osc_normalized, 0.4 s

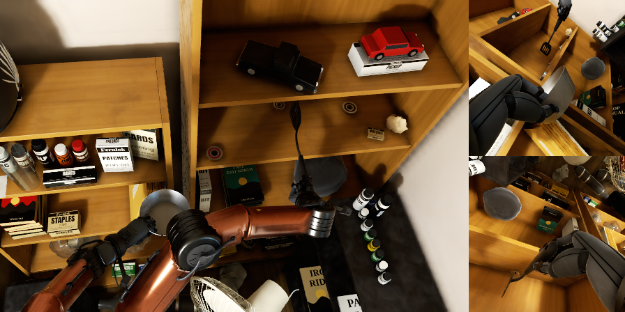R -96 -792 1222, 38 -92 -12, 22 22 -95, 3, tips 13 31 105, 19 62 108, 5 31 74, -9 36 47. L 178 -454 1098, -4 -53 -85, 12 84 -53, 0, tips 14 -34 104, 18 -44 106, 5 -42 105, -10 -46 101. Camera -170 -172 2214, 23 -48 -85, -82 -57 10

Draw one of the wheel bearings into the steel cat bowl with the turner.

[-0.062, 0.182, 0.032, -0.181, 0.309, 0.429, 1.00, 0.000, 0.000, 0.000, 0.000, 0.000, 0.000, 0.000, 0.000, 0.000, 0.000, 0.000, 0.000, -0.191, -0.287, -0.117, 0.047, 0.050, 0.035, 1.00, 0.000, 0.000, 0.000, 0.000, 0.000, 0.000, 0.000, 0.000, 0.000, 0.000, 0.000, 0.000]
